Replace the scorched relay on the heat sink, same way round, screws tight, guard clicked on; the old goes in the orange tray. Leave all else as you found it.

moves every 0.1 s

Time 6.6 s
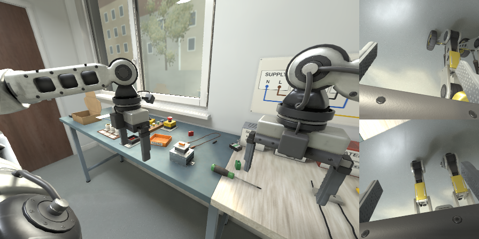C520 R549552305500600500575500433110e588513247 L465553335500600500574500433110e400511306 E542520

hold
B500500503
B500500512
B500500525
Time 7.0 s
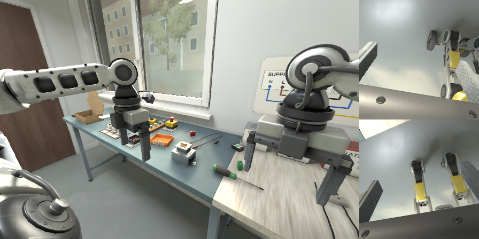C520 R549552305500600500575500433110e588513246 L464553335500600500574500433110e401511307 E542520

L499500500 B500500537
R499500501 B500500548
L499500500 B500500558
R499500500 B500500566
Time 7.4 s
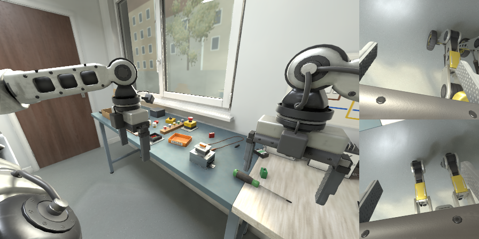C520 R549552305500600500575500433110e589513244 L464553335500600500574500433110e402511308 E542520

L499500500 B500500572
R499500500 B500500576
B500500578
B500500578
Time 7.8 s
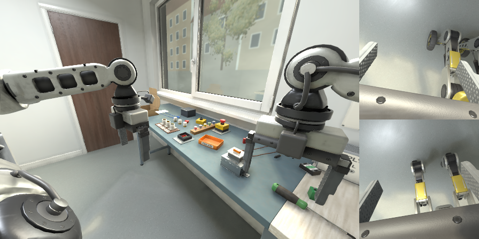C520 R549552305500600500575500433110e589513244 L464553335500600500574500433110e402511308 E542520

B500500576
B500500571
B500500565
B500500558
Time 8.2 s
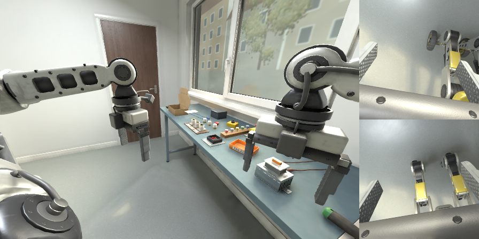C520 R549552305500600500575500433110e588513245 L464553335500600500574500433110e402511308 E542520

B500500549
B500500537
R501500499 L501500500 B500500525
B500500513
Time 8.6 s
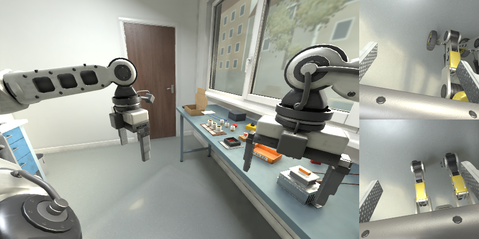C520 R549552305500600500575500433110e588513246 L464553335500600500574500433110e400511306 E542520

L502500500 B504500502
R501500500 L501500500 B514500494
B527500488
B540499484
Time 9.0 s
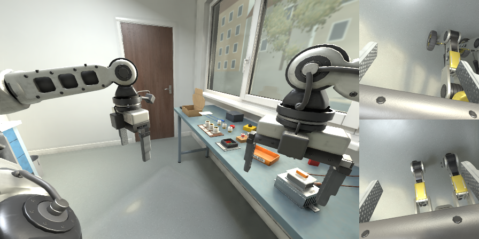C519 R549552305500600500575500433110e587513246 L465553335500600500574500433110e398511304 E542520

B551499480
B558499478
B562499476
B563499475
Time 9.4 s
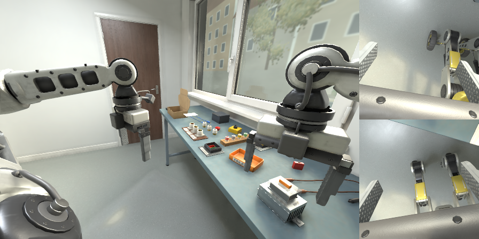C520 R549552305500600500575500433110e586513245 L465553335500600500574500433110e397511302 E542520

L501500500 B561498475
B555498478
B547499481
L498499499 B536500485
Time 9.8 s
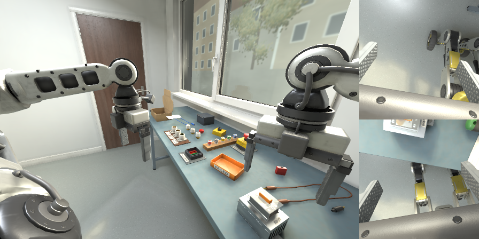C520 R549552305500600500575500433110e587513245 L465553335500600500574500433110e398511304 E542520

B524500490
hold
hold
hold
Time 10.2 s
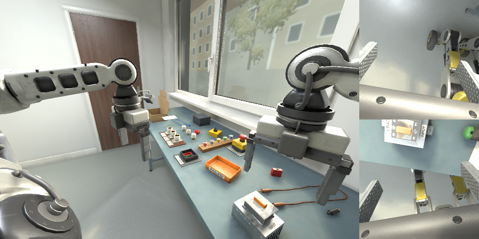C520 R549552305500600500575500433110e589513247 L464553336500600500574500433110e400511306 E542520

hold
hold
hold
L500500499
hold
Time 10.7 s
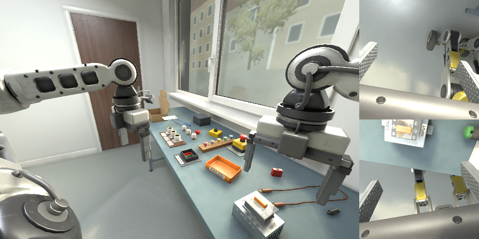C520 R549552305500600500575500433110e588513247 L465553335500600500574500433110e400511306 E542520

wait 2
E499501
E484510
E455527
E422548
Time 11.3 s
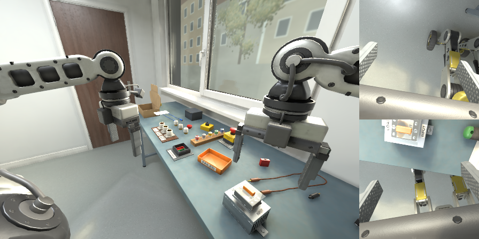C523 R541551310500600500581500441110e586512256 L454552332500600500581500441110e393510296 E536523

E397564
E389569
E402561
E432542
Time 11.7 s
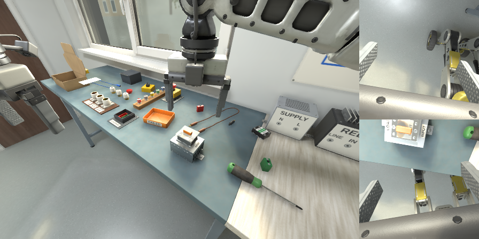C539 R503545323500600500598500481110e567506293 L415547305500600500598500481110e375505247 E511539

hold
hold
hold
hold
hold
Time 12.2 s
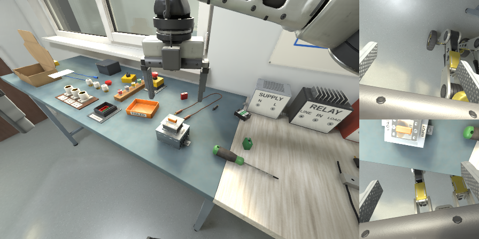C542 R495545323500600500599500490110e561506299 L409546298500600500599500490110e374504237 E506542

hold
R506502504500502500470 L500500500500500500460
R515505509501505499500 L500500500500500500460
R528510517502510498500 L500500500500500500460
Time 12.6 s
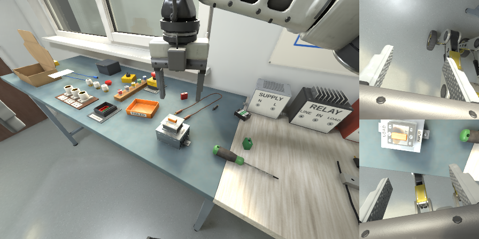C542 R500546326501600501599499485080e563506299 L409546298500600500599500490070e374504237 E506542

R538514523502514497500 L500500500500500500466
R545517526503517497500
R547518528503517497500
R547517528504517497500
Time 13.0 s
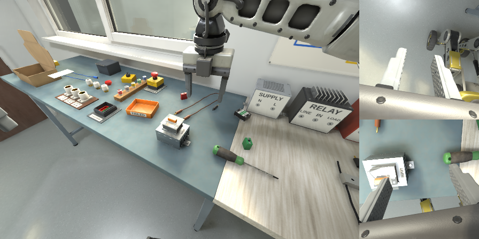C542 R519553338506600504592496461080e574510298 L409546298500600500599500490036e374504237 E506542

R547517529504518497500
R547517528504518497500
R548517528504517498500
R548517528504517498500
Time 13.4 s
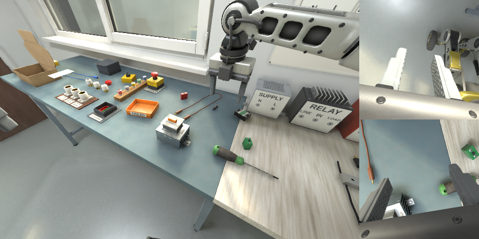C542 R539561350511599508579496438080e583514296 L409546298500600500599500490036e374504237 E506542

R547517528505517498500
R544517527505516497500
R540517525505515498500
R530514518504512499500
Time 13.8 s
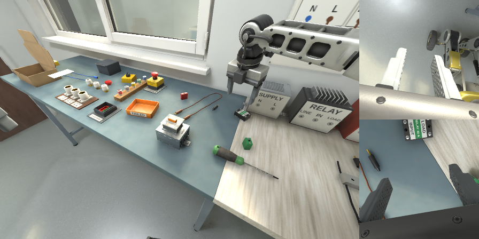C542 R557568361516598511562499421080e588518294 L409546298500600500599500490036e374504237 E506542

R518510511503507499500
R507506504501503499500
L500500500
hold
hold
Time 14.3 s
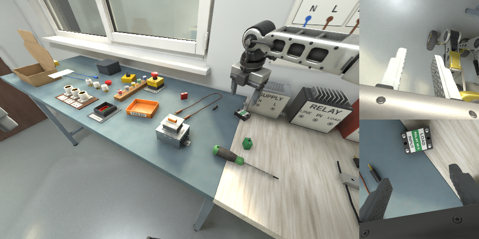C542 R560570363517598512558500419080e588519294 L409546298500600500599500490036e374504237 E506542

hold
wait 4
L501501501500501499500
L502503503500502496500
L503506505501503494500
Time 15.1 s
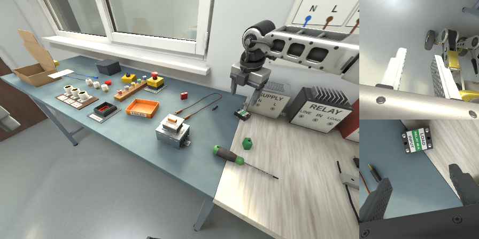C542 R560570363517598512558500419080e588519294 L410547299504600500599496488036e373505237 E506542

L505508506501505492500e494517504
L508509509501508489500e492524508
L511511512502510487500e493526511
L516512514502511486500e494527515
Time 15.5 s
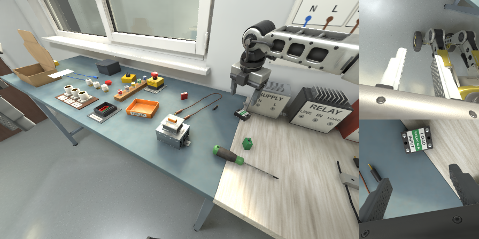C542 R560570363517598512558500419080e588519294 L414551303520598501595480475036e371514240 E506542

R500500500 L521512516503514485500e495530519
L525512519504516484500e496533524
L531512521504519484500
L537510522505521485500
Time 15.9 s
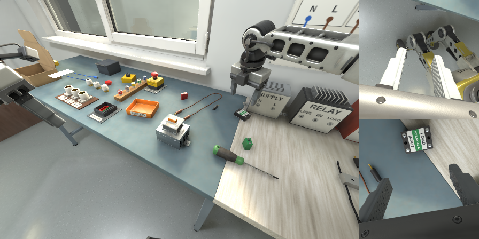C542 R560570363517598512558500419080e588519295 L426556312543590497578462451036e370527251 E506542

Re500500499 L542508522506523486500e508523540
L547505522507525487500e512517544
L552502520508527490500e517510548
L554501517508527492500e521504548
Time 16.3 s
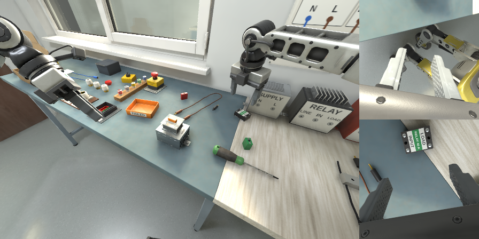C542 R560570363517598512558500419080e588519294 L446558321555583487547457423036e375535270 E506542

R500500500 L555499514510528495500e526495549
L554499511510528498500e529487547
Re500500500 L552498509511527500500e533480543
L547499507511526503500e534473537
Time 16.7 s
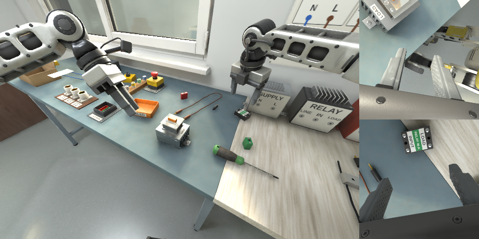C542 R560570363517598512558500419080e588519294 L469557325549584478509469405036e387530290 E506542

L542500505512525506500e536468532
L536500505512523508500e537465526
L530500506512521509500e536463519
L523501508512519510500e535463513
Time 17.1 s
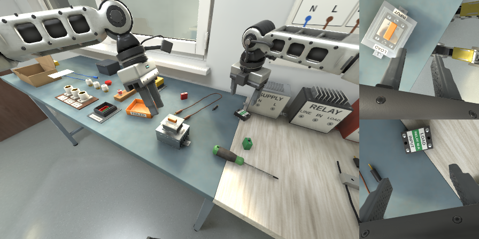C542 R560570363517598512558500419080e588519294 L484558328530593479479485403036e403516302 E506542

L516500509512517511500e533463507
L511499510512515511500e530465502
L507498510511512510500e527468499
L504497511510510509500e524472497
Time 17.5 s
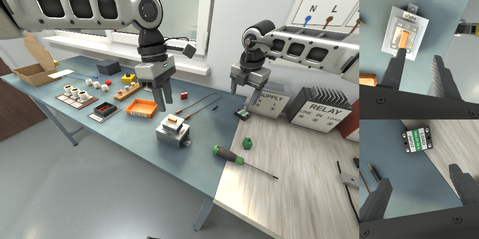C542 R560570363517598512558500419080e588519295 L488557332511599491460496408036e417501304 E506542

L502496510508508509500e521477496
L501496509507506508500e518482495
L500497507505504505500e513486495
L499498504503503503500e507491497
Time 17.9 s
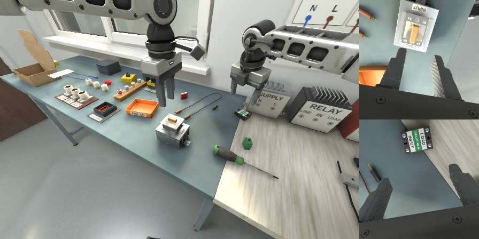C542 R560570363517598512558500419080e588519295 L488556336501600499453500412036e424492302 E506542

L499499502
hold
hold
hold
L502506500
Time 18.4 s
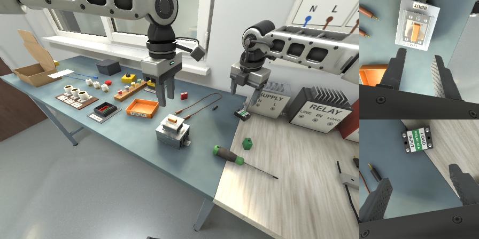C542 R560570363517598512558500419080e588519295 L488556336500600500452500412036e425492302 E506542

L504515501
L506527501
L508536501500501500500e509512509
L507537501
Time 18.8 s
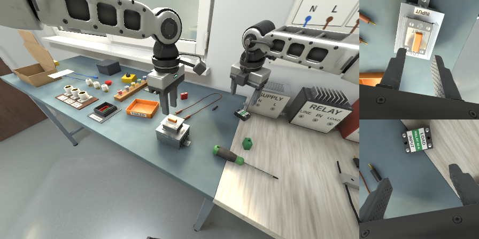C542 R560570363517598512558500419080e588519294 L490566337500600499452500412036e427496305 E506542

L505531501
L502521500
L501512500
L500505500
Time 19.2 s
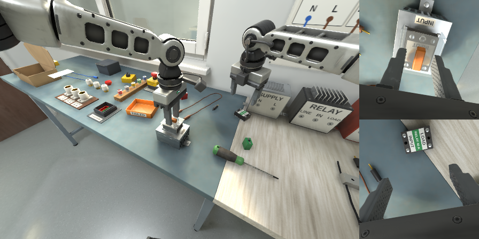C542 R560570363517598512558500419080e588519294 L492576337500600500451500413036e429500307 E506542

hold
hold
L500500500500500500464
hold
